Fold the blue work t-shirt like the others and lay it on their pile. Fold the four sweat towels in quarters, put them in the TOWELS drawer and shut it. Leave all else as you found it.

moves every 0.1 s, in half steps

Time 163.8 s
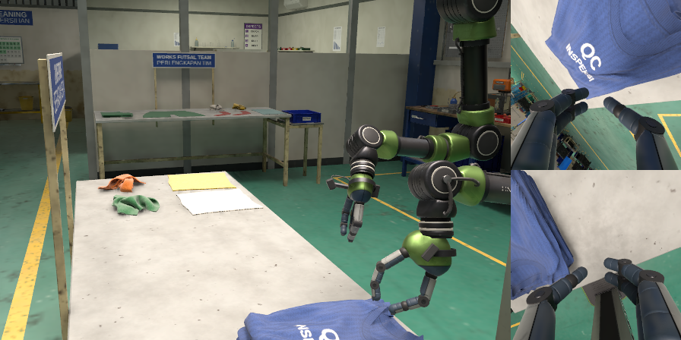C514 R560610540483598495501506600024t500479646i512520646m488520646e653558584 L562611456439579491575553461021t500520645i512482647m488482647e669559474

B501472500
B501468500
B501465499
B501461499
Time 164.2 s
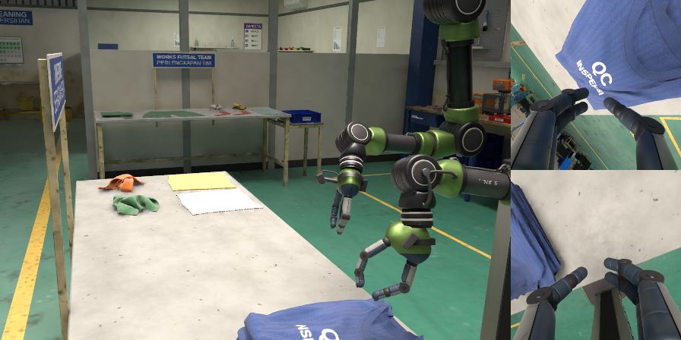C514 R555610553483598495502506600024t500479646i512520646m488520646e648558596 L556611469439579491575553461021t500520645i512482647m488482647e664559487

B501458500
B501455500
B501452500
B501449500
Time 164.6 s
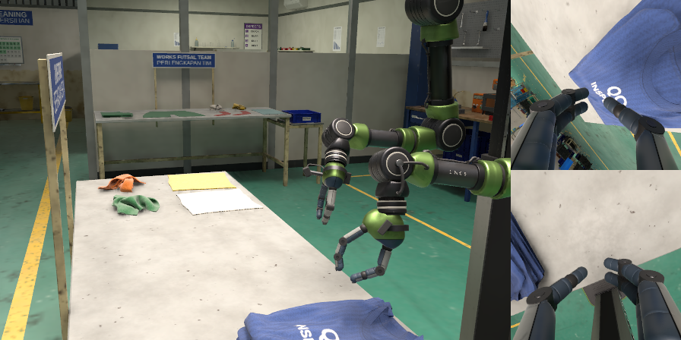C514 R548610572483598494502506600024t500479646i512520646m488520646e642558614 L549611488439579491575553461021t500520645i512482647m488482647e657559505

B502447500
B502444500
B501442500
B501439500
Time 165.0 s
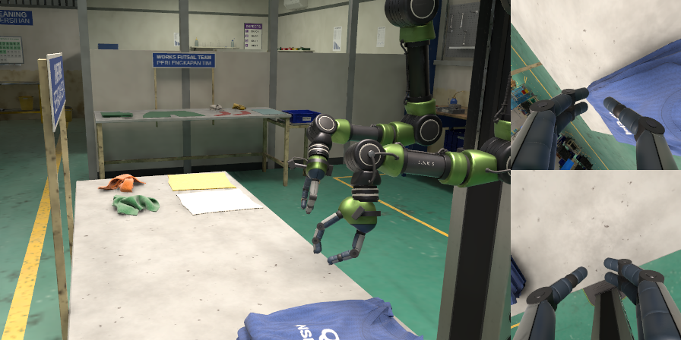C514 R539610595483598494502506600024t500479646i512520646m488520646e633558637 L540611511439579491575553461021t500520645i512482647m488482647e648559527

B502437499
B502435499
B502434500
B502433500
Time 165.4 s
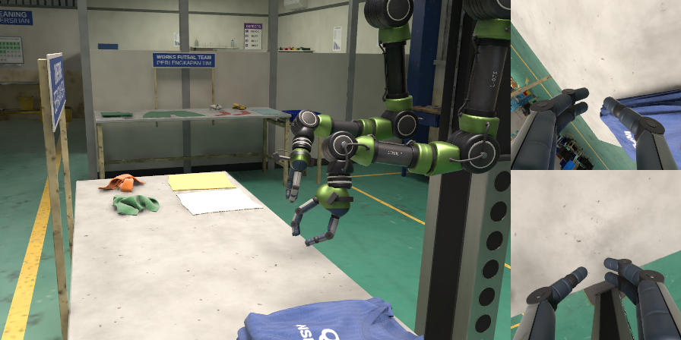C514 R529610621483598494502506600024t500479646i512520646m488520646e623558663 L530611537439579491575553461021t500520645i512482647m488482647e638559553

B502432500
B501430499
B501429500
B502429500
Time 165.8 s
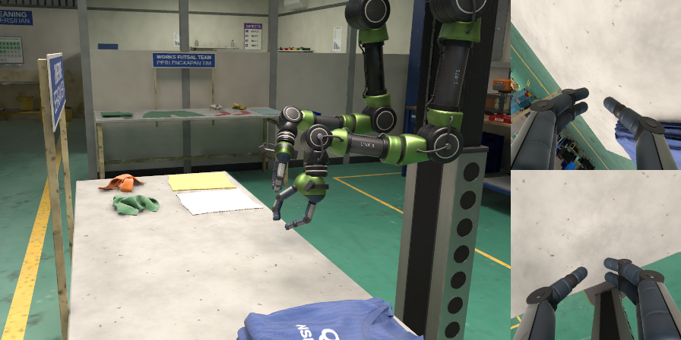C514 R518610650483598494502506600024t500479646i512520646m488520646e612558691 L519611566439579491575553461021t500520645i512482647m488482647e627559582

B502428500
B502428499
B502428499
B502429500
